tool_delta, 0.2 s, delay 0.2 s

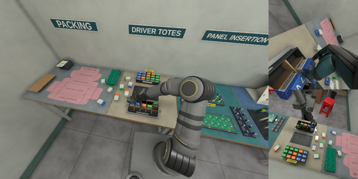R -19 678 402, 9 97 22, -97 5 22, 21, tips 12 15 104, 13 61 105, 6 37 53. Base. Camera 752, 0 78 62, 100 0 0

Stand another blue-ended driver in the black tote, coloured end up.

R501500507500500500503t500498500i500503500m500500501
